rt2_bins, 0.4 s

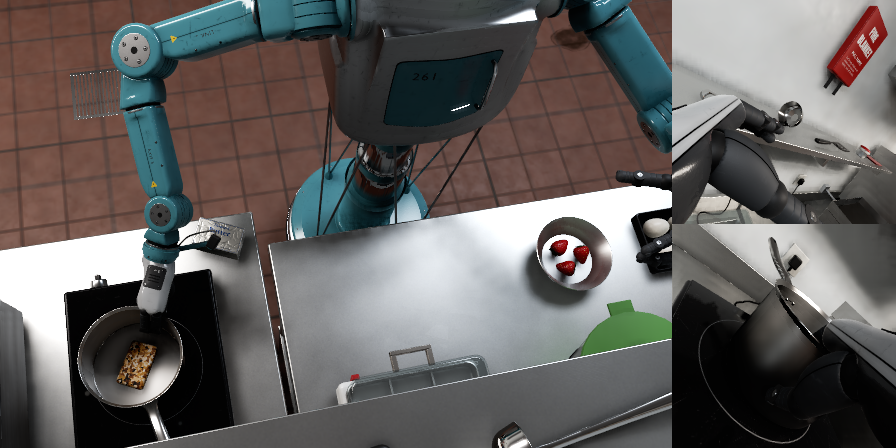R 407 -585 111, 29 -13 -95, 85 -42 32, 0, tips 17 44 123, 20 62 123, 6 56 125. L 507 103 617, -12 -98 -16, -98 14 -14, 96, tips 15 12 123, 21 -106 124, 4 -106 125. Camera 761 -445 1461, -34 16 -93, 20 98 9

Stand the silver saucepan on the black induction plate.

0 128 128 128 128 128 128 234 127 120 129 128 133 128 128 134 129 128 128 128 128 128 128 0 128 128 128 128 128 128 128 128 128
